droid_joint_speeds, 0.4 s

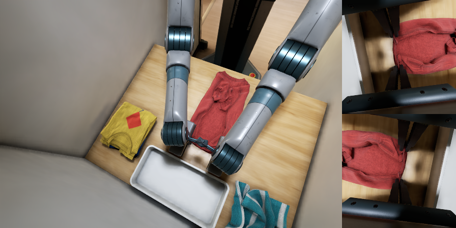R joints 38 -4 -16 57 15 -100 -64, 654 -86 16, -14 11 -98, 98 -15 -15, 4. L joints 46 -10 -18 40 12 -94 -79, 673 34 17, -16 -6 -98, -98 15 15, 8. Torso joints 861. Camera 789 -23 812, -27 -21 -94, -31 94 -12

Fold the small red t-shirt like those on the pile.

[-0.07, 0.02, -0.01, 0.23, -0.01, -0.07, 0.03, 0.98, -0.10, 0.03, -0.01, 0.30, -0.01, -0.11, 0.03, 0.94, 0.000]
